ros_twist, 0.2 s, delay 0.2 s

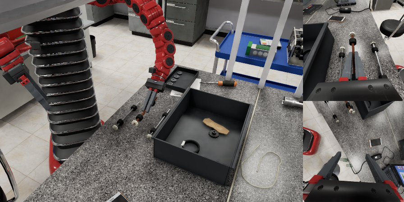R 675 -6 283, 17 40 -90, 95 17 26, 80. L 567 354 86, 58 -55 -60, -68 -73 1, 7. Camera 1351 132 732, -77 24 -59, 30 95 1

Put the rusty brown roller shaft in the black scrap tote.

right_twist: {linear: {x: 0.000, y: 0.000, z: 0.000}, angular: {x: 0.00, y: 0.00, z: 0.00}}
right_gripper: {position: 0.080}
left_twist: {linear: {x: 0.132, y: 0.141, z: 0.134}, angular: {x: -0.08, y: -0.08, z: 0.47}}
left_gripper: {position: 0.000}
